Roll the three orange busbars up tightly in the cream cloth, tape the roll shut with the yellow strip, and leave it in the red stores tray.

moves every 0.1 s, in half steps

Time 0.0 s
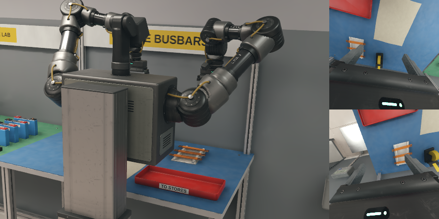C513 R552576626500600500407500537110e589506576 L467573644500600500407500538110e403494650

hold
R500496500 L500496500
R500484500e500484500 L500484500e500484500
R500470500e500468500 L500470500e501468502
R499458498e500458500 L499458498e500458500
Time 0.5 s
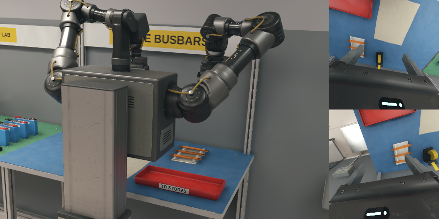C513 R552572626500600500407500538110e589503576 L467568644500600500407500538110e403490650

R499448498e497454499 L499450498e498456496
R500448500e497454499 L500448500e498454496
R500454500e500456500 L500452500e499456498
R500460500e500458500 L500460500e500458500
R500458500e500458500 L500460500e500458500
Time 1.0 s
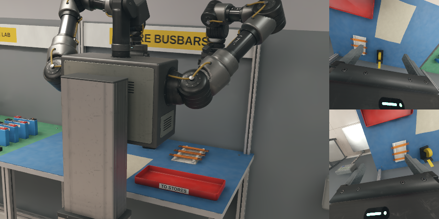C513 R552559626500600500407500538110e589490576 L467555644500600500407500538110e403478650

R500458500e500458500 L498458501e500458500
R500460500e500460500 L500458500e500460500
R499462498e500460500 L500460500e500460500
R499462498e501462502 L499464498e501462502
R500470500e503466503 L500472500e501464506
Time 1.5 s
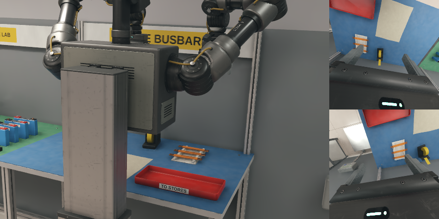C513 R552548626500600500407500538110e589479576 L467544644500600500407500538110e403467650

R501484502e503478503 L500484500e503476505
hold
R500500500
hold
hold
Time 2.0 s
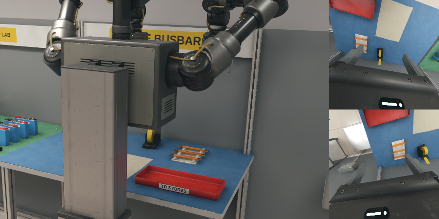C513 R552547626500600500407500538110e589477576 L467543644500600500407500538110e404464650

R497504503500496500494 L498500501500494500460
R496542528500476500500e485496520 L495516504500462500500
R493582556500454500500e474502543 L492534510500430500500
R491598572500444500500e477524566 L491542518500416500500
R491602575500440500500e482544576 L489542518500412500500
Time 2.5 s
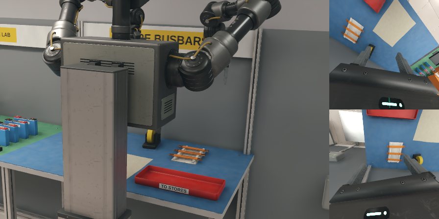C513 R551564638500600499400500504104e585479586 L466550646500600500401500486070e404468655

R491602572502440499500 L490542516500412500500
R490602569503440501500 L490540511500410500500
R489602567503440501500 L489540509500410500500
R489602567502442499500 L489540509500412500500e497524521
R490602569502442499500 L490540511500412500500e498522519
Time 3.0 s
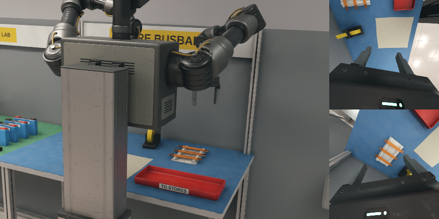C513 R548592656500600499413500451104e579495606 L463562650500600500444500417070e403476662

R489602571502440499500 L489542514500412500500e498526521
R491602572502440499500e458580561 L489542514502412499500e497528521
R491602570503440501500e459592559 L489540514502410499500e498526519
R491604570503442501500e456600553 L490540511500410500500e498528519
R490596564502446499500e450598545 L490540511500412500500e498528519
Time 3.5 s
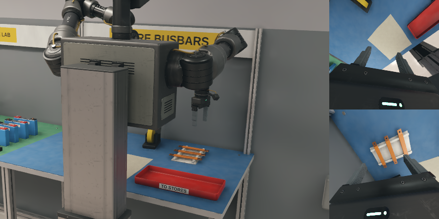C513 R546620675500600499452499413104e567517623 L460573653500600500525500403070e403483667

R494560540502464499500e466564527 L488542512500412500500e498530519
R498518514 L488540512500412500500e499528518
R498500501 L489540509500410500500
L491538509500412500500
L492538510502412499500
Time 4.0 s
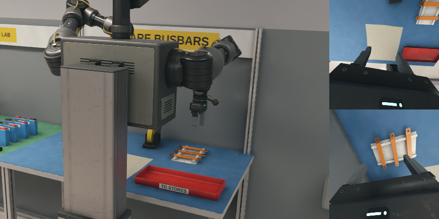C513 R545624678500600500461500408104e562525626 L457585657500600500589499454070e402492672

L491542515503410501500e500530515
L490542516500412500500e499528512
L489540514500412500500e497528512
L488540512500412500500e495530513
L489540509500412500500
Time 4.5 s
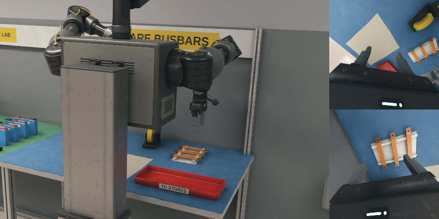C513 R545624679500600500461500408104e563525626 L454596661500600500593500536070e401500676

L490540511500412500500
L491540513500412500500
L491540513500412500500
L490538511500418500500e499530507
L492524506501448502500
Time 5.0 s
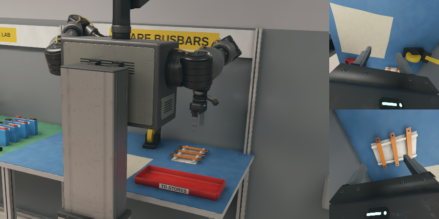C513 R545624679500600500461500408104e563525626 L452606664500600500545500589070e399510680

hold
hold
L502498499
hold
hold
R493532510500500500460
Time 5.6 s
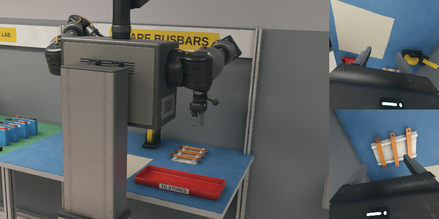C513 R545624679500600500461500408104e563525626 L452607664500600500538500593070e400510680

R489566518500500500460e473564517
R486580522500500500460e465580519
R489576523500500500460
R491570518500500500460
R492564512502500499473e463566506
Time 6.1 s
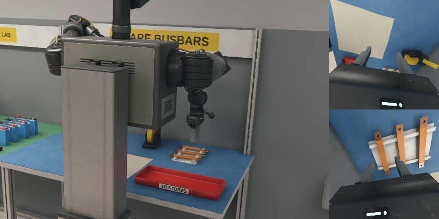C513 R542644684500600499461499408051e552544630 L452607664500600500538500593070e400510680

R495558504
R500550500
R501530502
hold
R500500500
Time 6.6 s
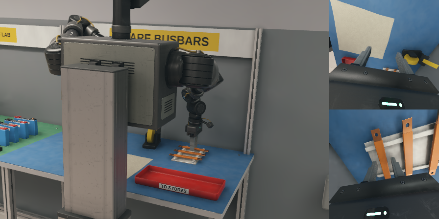C513 R542654685500600500461500408038e547554630 L452607664500600500538500593070e400510680

R499498498500500500462
hold
hold
hold
R499498498
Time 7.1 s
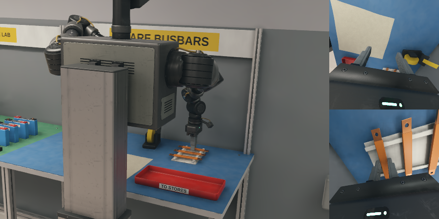C513 R541654685500600500461500408020e547554630 L452607664500600500538500593070e400510680

R497486488
R493474475500498500500
R482478451500496500500
R473492433500496500500
R477506440
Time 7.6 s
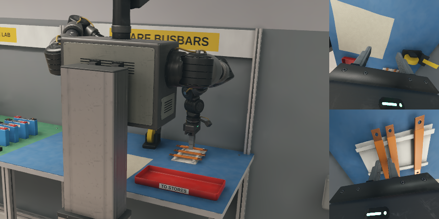C513 R538650675500600501463501407020e559548627 L452607664500600500538500593070e400510680

R484512461498498501500
R492510482498498501500
R497506495500498500516
R499502498
hold
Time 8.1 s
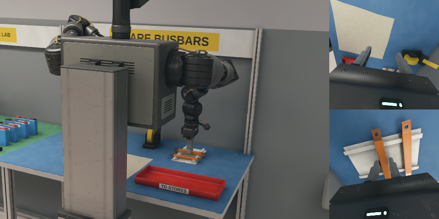C513 R536652670500600500464500407034e562549626 L451607664500600500538500593070e400510680

hold
hold
R500506500
R500512500
R500510500
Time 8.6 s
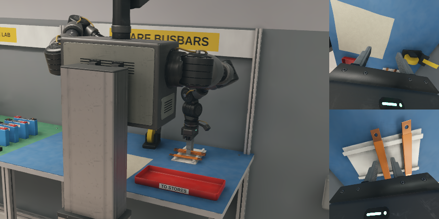C513 R536654670500600500464500407036e562550626 L452607664500600500538500593070e400510680

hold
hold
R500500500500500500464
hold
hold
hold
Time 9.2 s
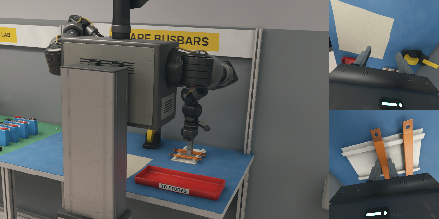C513 R536654670500600500464500407020e562550626 L452607664500600500538500593070e400510680

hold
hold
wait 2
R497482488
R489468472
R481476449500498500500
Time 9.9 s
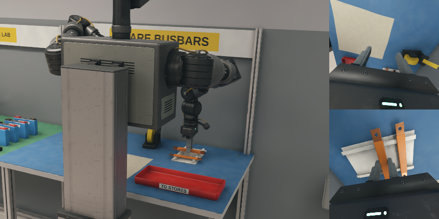C513 R534650666500600500465501407021e565547625 L452607664500600500538500593070e400510680

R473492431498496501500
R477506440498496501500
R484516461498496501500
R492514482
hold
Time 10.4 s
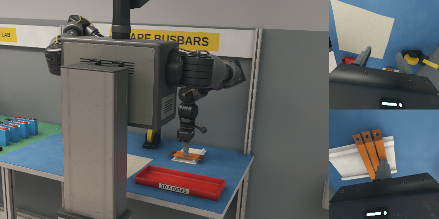C513 R530652654500600500467500405000e569549623 L452607664500600500538500593070e400510680

hold
hold
R502494504500502500534
R503490512
R508494523502502499500
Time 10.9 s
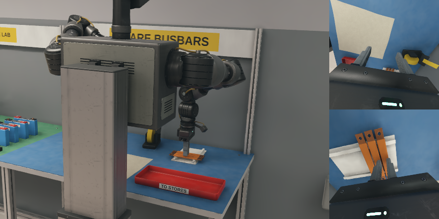C513 R530651656500600500466500406022e569548623 L452607664500600500538500593070e400510680

R510500526
R506504517
R500506504
hold
R500500500
hold
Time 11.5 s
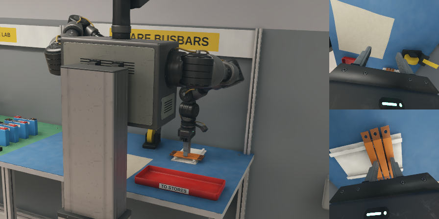C513 R531652659500600500466500406034e568549623 L452607664500600500538500593070e400510680

hold
R500500500
R500504500
R500506500499500503500
R500508500
R500506500500500500500
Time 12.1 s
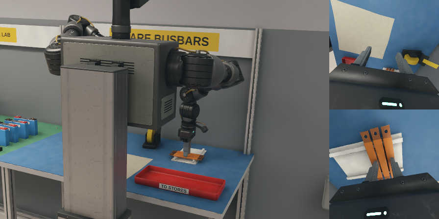C513 R531652659499600500466500406034e568549623 L451607664500600500538500593070e400510680

hold
hold
R502504499
R502504499500500500506
hold
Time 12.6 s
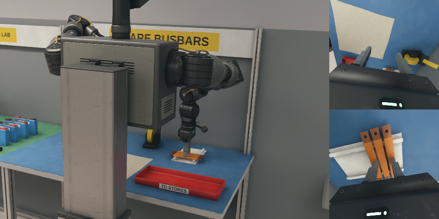C513 R531652659500600500466500406040e567549623 L451607664500600500538500593070e400510680

hold
R500502500
R500502500500500500507
R501504502
R501504502500500500509
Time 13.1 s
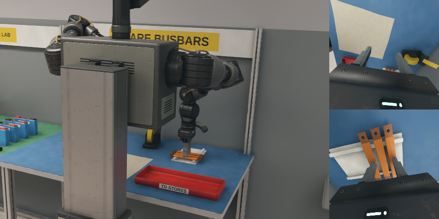C513 R531652660500600500466500406054e567549623 L451607664500600500538500593070e400510680

hold
R500504500500500500508
hold
R502504499500500500508
hold
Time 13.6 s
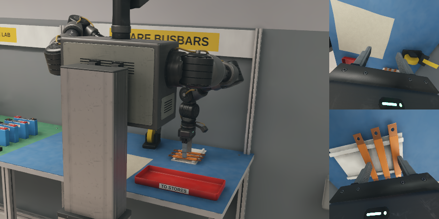C513 R531652660500600500466500406072e567549623 L451607664500600500538500593070e400510680

R503502501
R503504501
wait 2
R500492500
R502484504500500500464
R509486520
R514494535
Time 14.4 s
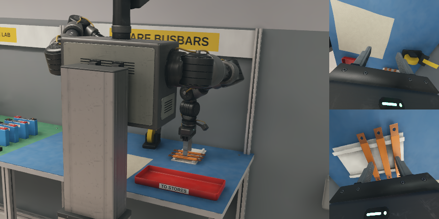C513 R532650662500600500466500406053e567548624 L452607664500600500538500593070e400510680

R516498543
R516500543500502500500
R511504528
R504510509
R500516500
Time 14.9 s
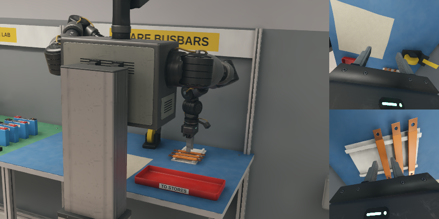C513 R535651670500600499465499406036e562549626 L451607664500600500538500593070e400510680

R499518498
R499512498
R500506500
hold
hold
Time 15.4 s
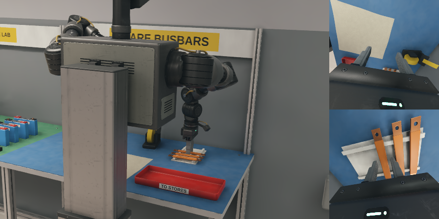C513 R535654670500600500465500406036e562551626 L452607664500600500538500593070e400510680

R499498498500500500464
hold
R502500499
hold
R500498500
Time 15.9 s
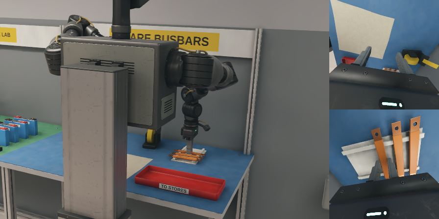C513 R535654670500600500465500406020e562551626 L452607664500600500538500593070e400510680

R497486495
R496474486
R489478466
R483492448e529488487
R487506458500498500500
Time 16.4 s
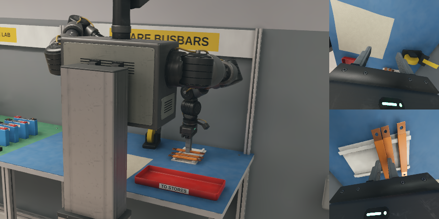C513 R533650663500600500465500406020e567548624 L452607664500600500538500593070e400510680

R494514477
hold
R499504498500500500510
hold
hold
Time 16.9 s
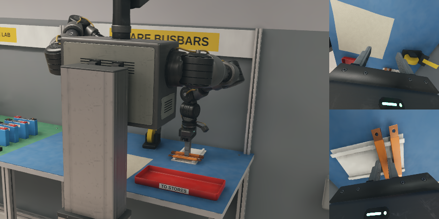C513 R532652660500600500466500406020e568549623 L452607664500600500538500593070e400510680

hold
hold
R501500502
R500502504
R499508503
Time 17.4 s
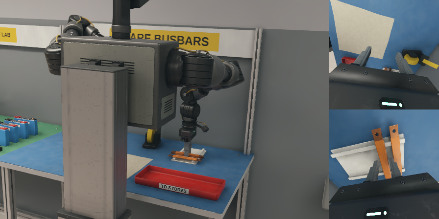C513 R532652660500600500466500406030e568549623 L452607664500600500538500593070e400510680

R500510500
R502506499
hold
hold
R500500500500500500470
hold
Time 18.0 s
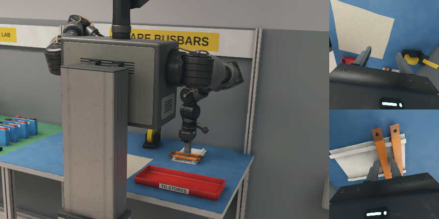C513 R532654661500600500466500406030e567550623 L452607664500600500538500593070e400510680

hold
hold
hold
hold
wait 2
R499486498
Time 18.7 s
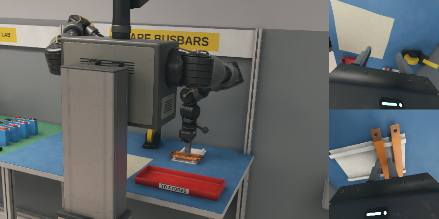C513 R532654660500600500466500406020e567550623 L452607664500600500538500593070e400510680

R497476493
R485480467
R475492441
R482504456
R492510484
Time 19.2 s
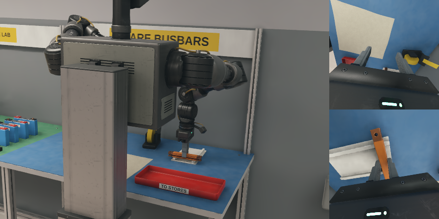C513 R529651652500600500466500406020e571549622 L452607664500600500538500593070e400510680

R499508498
R501504502498500501516
hold
hold
R499500498
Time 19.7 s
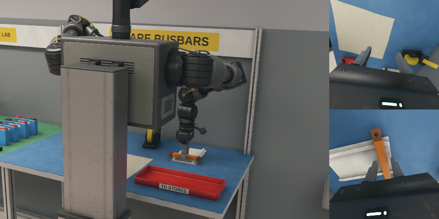C513 R529652652500600499466499406036e570550622 L452607664500600500538500593070e400510680

R499502498
R500508500
R500512500
R500508500
R500502500502500499464
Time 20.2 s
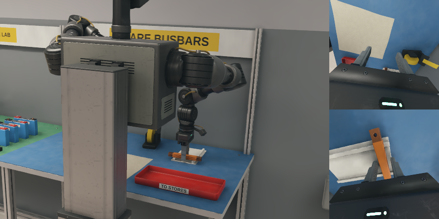C513 R529654652500600500466499406036e570552622 L452607664500600500538500593070e400510680

hold
hold
hold
hold
hold
R500492500 L502502499
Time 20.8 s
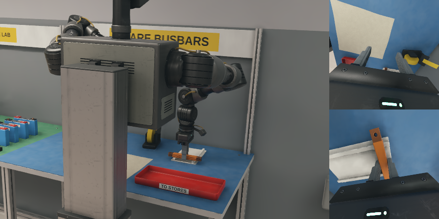C513 R529654652500600500466500406020e570552621 L452607664500600500538500593070e400510680

R500450500e506458504 L515514493
R500404500 L530524488
R500382500 L535528486
R497380499498502501500 L537530485
R485394500498504501500 L537532485
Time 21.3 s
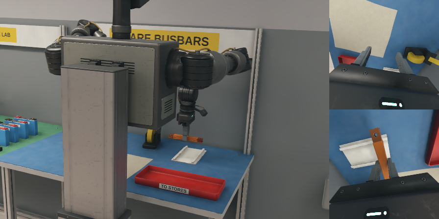C513 R528628652500600500465500406020e574535621 L460614661499600500538501593070e409515681

R466412503e476426509 L532530488
R436442505499502498500e445434523 L518518492
R410468506499504498500e425464533
R392484506e417494536 L496500500501500497500
R392492504e414500533
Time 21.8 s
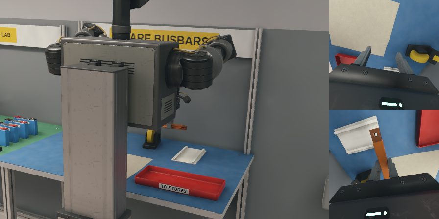C513 R507617653500600499463500407020e559523627 L463617660500600500538500593070e415519681

R433498502
R478500501501500502500
R502498499
hold
hold
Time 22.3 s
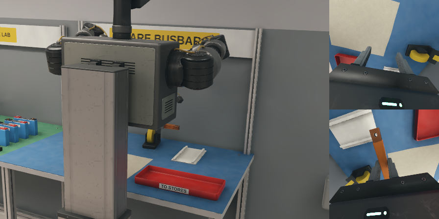C513 R502617653500600500462500407020e552524630 L464617660500600500538500593070e414519681

hold
hold
R498496501 L497498499
R500498500
hold
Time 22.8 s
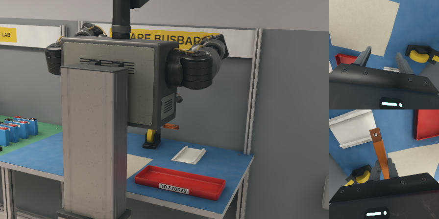C513 R501617653500600500462500407020e551524630 L463617660500600500538500593070e414519681

R499498498 L500500500
hold
hold
B500500498
B500500496
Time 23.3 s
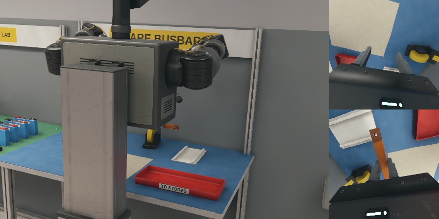C513 R501617653500600500462500407020e551524630 L463617660500600500538500592070e414519681

B500500494
B500500493
B500500491
B500500489
B500500488
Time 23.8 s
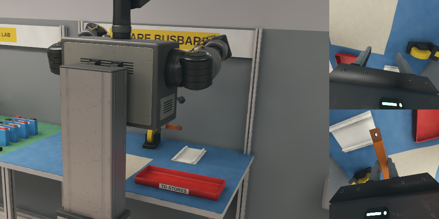C513 R505617652500600500459500409020e554524627 L467617660500600500541500591070e418519683

B500500487
B500500486
B500500485
B500500484
B500500483
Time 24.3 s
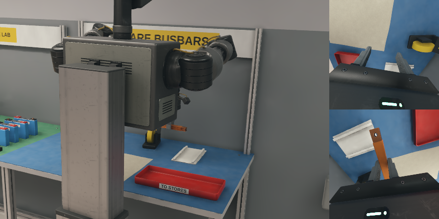C513 R510617649500600500454500411020e558524622 L473617659500600500546500589070e426519685

B500500483
B500500482
B500500483
B500500483
B500500483
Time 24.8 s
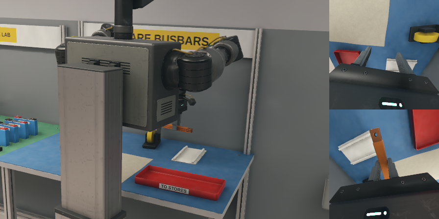C513 R517617645500600500448500414020e563524615 L481617658500600500552500585070e435519687

B500500484
B500500486
B500500486
B500500487
B500500488
